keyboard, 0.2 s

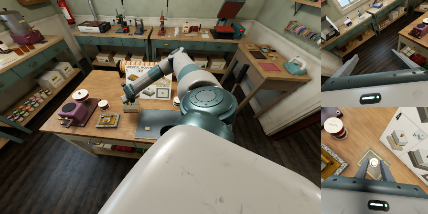R -257 685 604, -27 87 41, 83 0 55, 42. L -567 213 -327, -71 58 38, 56 16 81, 128. Base. Head -59 51. Camera 769, 0 78 63, 100 0 0

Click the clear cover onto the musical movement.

R> f10
